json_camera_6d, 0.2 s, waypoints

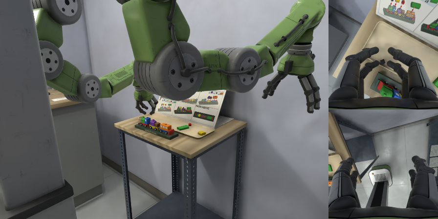R 404 -31 711, 7 90 43, 56 32 -76, 126, tips 18 -74 147, 18 74 147, -18 74 147, -18 -74 147. L -82 3 1158, 18 70 69, 95 5 -30, 19, tips 18 18 147, 18 -18 147, -18 -17 146, -18 17 146. Base. Camera 389, -4 -96 -28
{"right": {"position": [0.404, -0.031, 0.711], "rotation": [0.825, -0.292, 0.483, 0.561, 0.323, -0.762], "gripper": 0.126, "thumb": [0.018, -0.074, 0.147], "index": [0.018, 0.074, 0.147], "middle": [-0.018, 0.074, 0.147], "ring": [-0.018, -0.074, 0.147]}, "left": {"position": [-0.082, 0.003, 1.158], "rotation": [0.243, -0.714, 0.657, 0.953, 0.047, -0.301], "gripper": 0.019, "thumb": [0.018, 0.018, 0.147], "index": [0.018, -0.018, 0.147], "middle": [-0.018, -0.017, 0.146], "ring": [-0.018, 0.017, 0.146]}, "base": [0.000, 0.000, 0.000]}

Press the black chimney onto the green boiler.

{"right": {"position": [0.404, -0.031, 0.711], "rotation": [0.825, -0.292, 0.483, 0.561, 0.324, -0.762], "gripper": 0.126, "thumb": [0.018, -0.074, 0.147], "index": [0.018, 0.074, 0.147], "middle": [-0.018, 0.074, 0.147], "ring": [-0.018, -0.074, 0.147]}, "left": {"position": [-0.081, 0.011, 1.160], "rotation": [0.249, -0.719, 0.649, 0.950, 0.051, -0.308], "gripper": 0.019, "thumb": [0.018, 0.018, 0.146], "index": [0.018, -0.018, 0.147], "middle": [-0.018, -0.018, 0.147], "ring": [-0.018, 0.018, 0.147]}, "base": [0.000, 0.000, 0.000]}
